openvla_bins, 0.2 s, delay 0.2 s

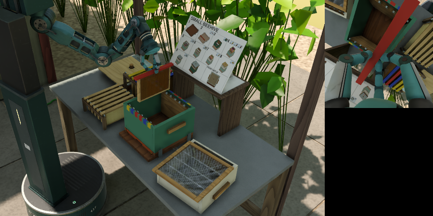R -48 -195 1886, 13 88 45, -62 -29 73, 17, tips 0 -26 152, 11 6 148, -11 6 148. Base. Camera 1360, 1 -80 -61

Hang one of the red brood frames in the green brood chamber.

130 135 121 128 128 128 4 128 128 128 128 128 128 128 128 128 128 128 128
